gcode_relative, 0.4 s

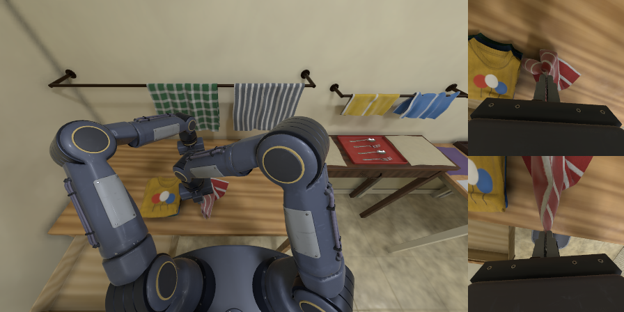R 330 135 1006, 0 0 -100, 27 -96 0, 2. L 543 192 1005, 0 0 -100, 26 -97 0, 2. Base. Head 0 49. Camera 51 1 1596, 66 0 -75, 0 -100 0

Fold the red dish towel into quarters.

T1 G91 G1 X0.2 Y15.6 Z-56.5 A-0.5 B0.2 C-7.7 S0.9
T2 G91 G1 X4.3 Y-13.3 Z-56.1 A-0.1 B0.4 C-7.7 S1.5
